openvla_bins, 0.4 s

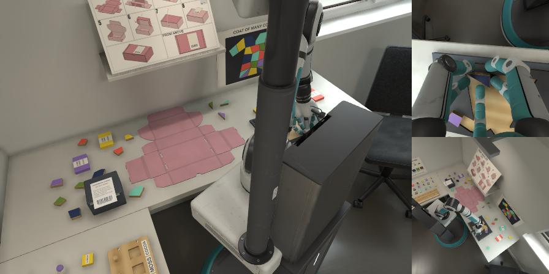R 433 -32 1244, 30 78 55, -83 -7 55, 38, tips 0 -27 146, 25 -8 147, 16 22 147, -16 22 147, -26 -8 147. Base. Camera 1688, -6 -73 -68

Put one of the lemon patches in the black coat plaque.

128 124 125 132 124 132 62 128 128 128 128 128 128 128 128 128 128 128 128 128 128 128 128 128 128
